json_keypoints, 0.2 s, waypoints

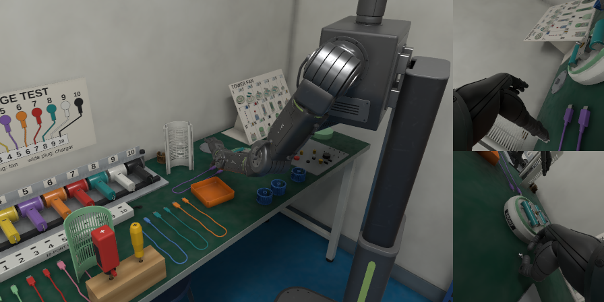R 405 -304 816, 17 -10 -98, 94 33 13, 5, tips 14 27 90, 15 53 92, 5 36 62, -8 34 56, -18 33 50. L 565 -94 886, 65 -27 -71, -40 68 -62, 81, tips 13 10 103, 18 -89 104, 3 -90 105, -11 -90 102, -24 -88 86. Base. Camera -105 965 1582, 43 -76 -48, -86 -51 2
{"right": {"points": [384.5, -291.9, 933.8, 392.9, -308.4, 814.5, 416.6, -300.2, 817.7], "thumb": [14.4, 26.7, 90.0], "index": [14.7, 52.6, 92.1], "middle": [5.4, 36.4, 62.5], "ring": [-8.1, 33.9, 55.6], "little": [-18.0, 32.8, 49.8]}, "left": {"points": [487.7, -62.0, 971.3, 545.2, -59.9, 854.6, 585.5, -128.1, 916.7], "thumb": [12.7, 10.4, 103.3], "index": [17.7, -89.1, 104.2], "middle": [3.4, -89.6, 105.2], "ring": [-10.6, -90.1, 102.1], "little": [-23.7, -87.9, 85.7]}, "base": [0.0, 0.0, 0.000]}

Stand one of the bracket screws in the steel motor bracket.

{"right": {"points": [389.2, -312.5, 927.7, 394.5, -311.4, 807.1, 418.1, -304.0, 810.8], "thumb": [14.4, 27.0, 90.0], "index": [14.4, 52.3, 92.1], "middle": [5.1, 36.5, 61.8], "ring": [-8.1, 34.0, 54.9], "little": [-17.9, 32.8, 49.9]}, "left": {"points": [487.5, -61.8, 971.1, 545.2, -59.7, 854.5, 585.4, -127.9, 916.6], "thumb": [12.6, 10.4, 103.3]}}
